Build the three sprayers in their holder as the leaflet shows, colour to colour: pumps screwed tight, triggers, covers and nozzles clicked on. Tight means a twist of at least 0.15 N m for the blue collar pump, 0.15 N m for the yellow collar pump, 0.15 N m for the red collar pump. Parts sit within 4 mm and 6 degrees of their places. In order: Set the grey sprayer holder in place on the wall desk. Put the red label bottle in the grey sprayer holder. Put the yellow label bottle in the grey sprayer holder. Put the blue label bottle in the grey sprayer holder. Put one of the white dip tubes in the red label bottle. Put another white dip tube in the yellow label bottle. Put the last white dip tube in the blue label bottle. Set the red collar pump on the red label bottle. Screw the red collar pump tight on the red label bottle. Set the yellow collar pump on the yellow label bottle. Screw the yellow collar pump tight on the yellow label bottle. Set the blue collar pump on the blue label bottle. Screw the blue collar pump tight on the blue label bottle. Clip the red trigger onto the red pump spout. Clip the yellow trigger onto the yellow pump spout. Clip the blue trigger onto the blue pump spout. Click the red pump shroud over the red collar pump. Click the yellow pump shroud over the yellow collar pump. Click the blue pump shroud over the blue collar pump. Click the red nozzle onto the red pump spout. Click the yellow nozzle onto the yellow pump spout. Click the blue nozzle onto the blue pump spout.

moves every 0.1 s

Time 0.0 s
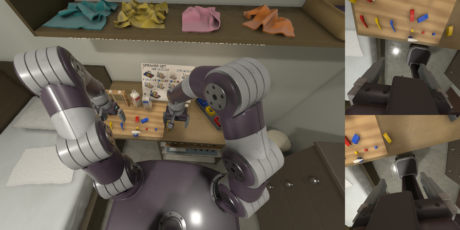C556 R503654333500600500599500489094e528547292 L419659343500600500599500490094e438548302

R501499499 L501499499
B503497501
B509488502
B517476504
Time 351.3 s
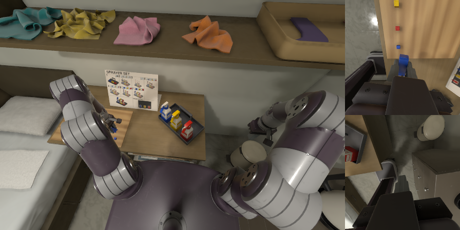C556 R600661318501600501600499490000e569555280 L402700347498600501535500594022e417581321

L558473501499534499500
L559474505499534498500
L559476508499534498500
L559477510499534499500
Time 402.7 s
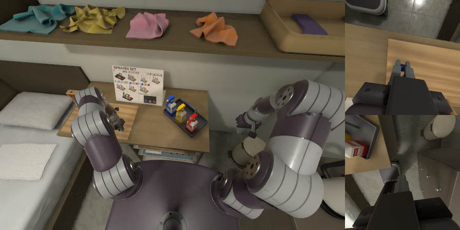C556 R588667332497600503600503491000e569557289 L405718358499600501401499514014e420601328

R462511545504498504500 L533466512499510500500
R462511545504498503500 L541465516500511499500
R462511544505499503500 L546465517500511499500
R462510544505499504500 L548467517499512499500
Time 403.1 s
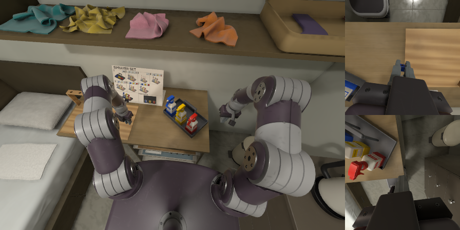C556 R571672352493599508600507493000e563563301 L423703365499600501405499530014e433587330

R462509544504499504500 L548468518499512499500
R462510545504499504500 L548470519500512499500
R461510545505499504500 L549471520500512499500
R461511545505499504500 L550472520500512499500
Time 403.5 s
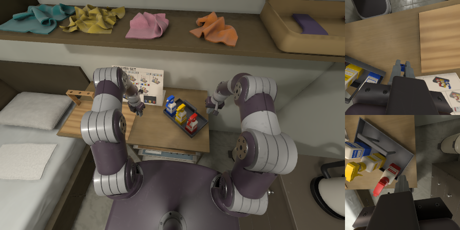C556 R553677372488599512599512495000e556572312 L444690374499600501412499547014e447579330

R462511545505498504500 L551473520500512499500
R462512544505498504500 L551475520500511499500
R462512544505499504500 L552476520499511499500
R462514544505499503500 L551479520499511500500
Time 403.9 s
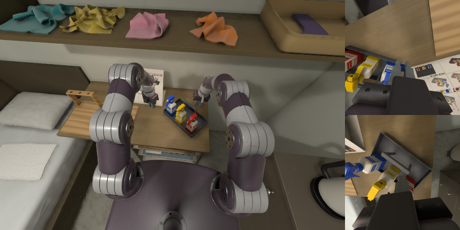C556 R537682392483597517598517498000e549586323 L466680384499600500421499562014e460576330

R463517543505499503500 L548484519500511500500
R468519537504499503500 L540492515500509499500
R476519528504499503500 L528500510500507499500
R484519517 L516507506501504499500
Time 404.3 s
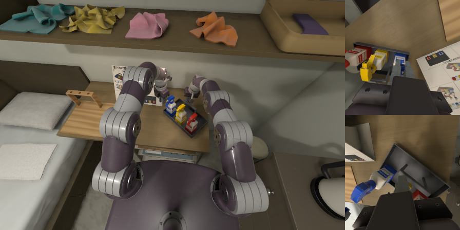C556 R524691406480596520598520501000e542606330 L481678389500600500429500571014e470580332

R493518507503500502500 L507512502
R498514501 L502512499
R500509500 L500508499
R500511500 L500506500500501500500
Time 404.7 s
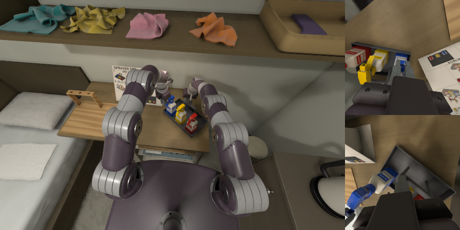C556 R523694409478595523598522501000e541613333 L482682391500600501430500571014e471584335

hold
hold
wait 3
L500500501
L500500502
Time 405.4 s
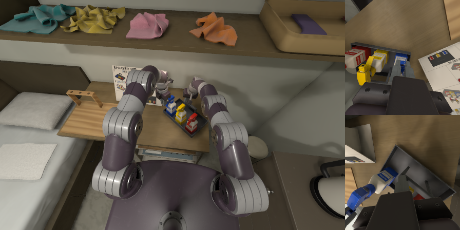C556 R523694409479595522598522501000e542613333 L483683391500600501430500572014e471585336

L499501502
hold
L500500501
hold
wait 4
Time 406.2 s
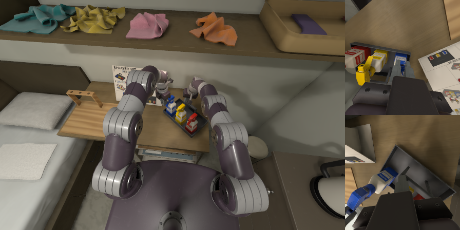C556 R523694409479595522598522501000e542613333 L482683392500600501430500572014e471586336

L501500502
L502499503498499501500
L503499504
L504500504
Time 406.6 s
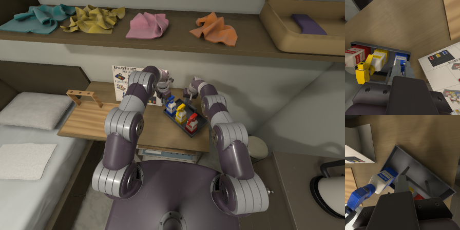C556 R523694409479595522598522501000e542613333 L483683393499600499430500571014e472587337

L504500504
L503500504
L503501503
L503501503
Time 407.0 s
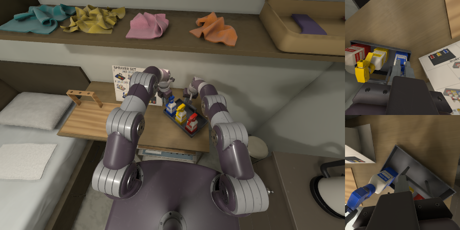C556 R523694409479595522598522501000e542613333 L485683394499600499430500571014e472589338

L502501503
L502501503
L502501503
L503500504
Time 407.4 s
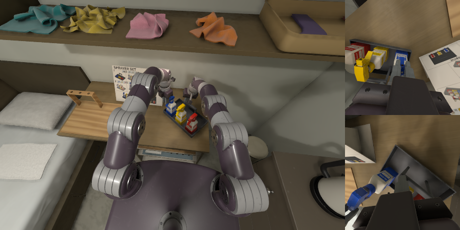C556 R523694409479595522598522501000e542613333 L486683395499600499430500571014e473590338

L503500504
L503500503
L503500503
L502500503
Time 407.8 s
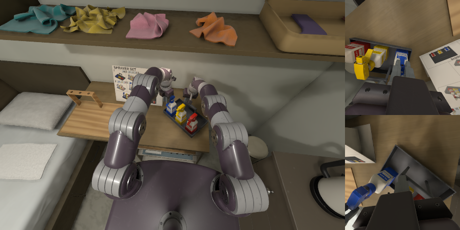C556 R523694409479595522598522501000e542613333 L487683396499600499430500571014e474592339

L502501503
L503501504
L504501504
L504501505
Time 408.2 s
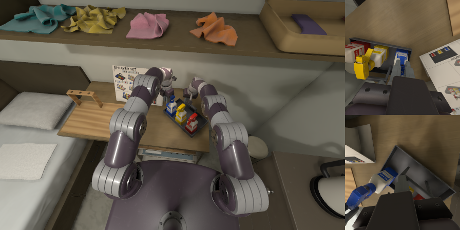C556 R523694409479595522598521501000e542613334 L488683397499600498430500571014e474593339

L505501506
L505502506
L505502506
hold
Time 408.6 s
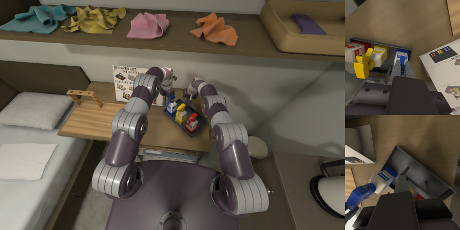C556 R523694410479595523598521501000e542613334 L488683397498600498430500571014e475593340

L505503505
L506503505
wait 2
L504503504
L502503502
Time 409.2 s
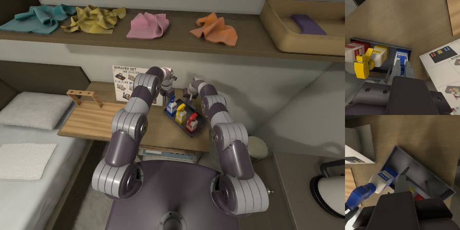C556 R524694410479595523598521501000e542613334 L488683397498600498430500571014e475592340

L501503501
L500502500
hold
L501502501
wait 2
L500500501
hold
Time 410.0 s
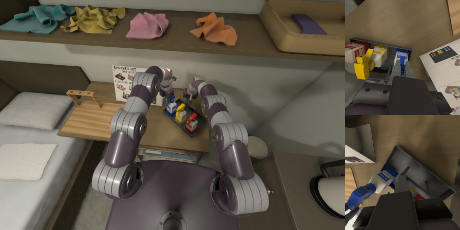C556 R523694409479595522598522501000e542613333 L487683396499600499430500571014e474591339

hold
hold
L500500501500500500520
hold
hold
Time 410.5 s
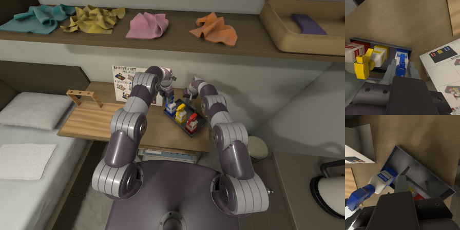C556 R523694409479595522598522501000e542613333 L487683396499600499430500571034e474591339

hold
R500506499 L500497500
R500494499 L500488500
R500480497 L499479498
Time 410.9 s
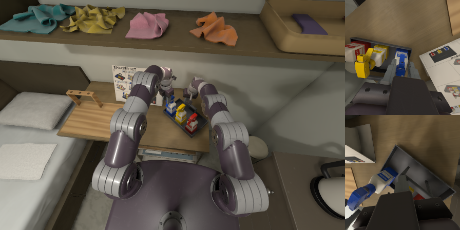C556 R523694408479595522598522501000e542611332 L487682396499600499430500571034e474589338

R502466492 L497474493
R506461481 L493474485
R511460470 L486477476
R514461462 L480481468
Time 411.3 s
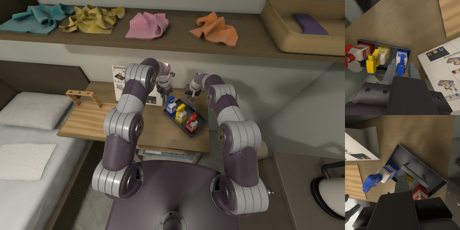C556 R525678400478595523598522501000e543591326 L484670390499600499430500571034e471576332

R516463457e505473486 L475484461e486462481
R515467458e509457471 L474486460e492479489
R513472465 L478488467
R509480476 L485491476
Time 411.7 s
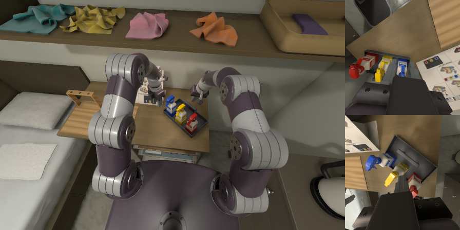C556 R532664384478595524597522501000e547571314 L474664375499600499430500571034e466562322

R504490490 L493495489
hold
R501501500 L500501500
hold
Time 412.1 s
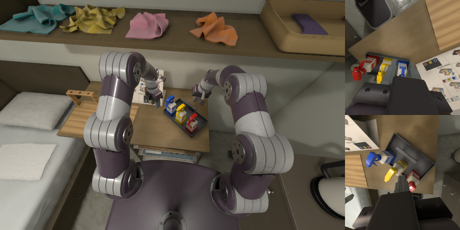C556 R533662382478595522598522501000e547569311 L472663372499600499430500571034e465560320

hold
hold
R500498498 L500499497
R500498498 L500499497
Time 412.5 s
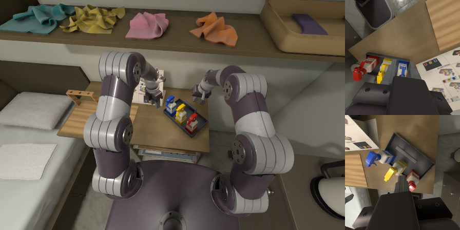C556 R533662382478595522598522501000e547569311 L472663372499600499430500571034e465560320

Le500495502
L500499498
hold
hold
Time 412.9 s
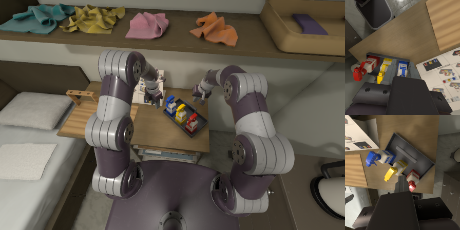C556 R533661381478595522598522501000e547568311 L472663371499600499430500571034e465559320

hold
hold
hold
hold
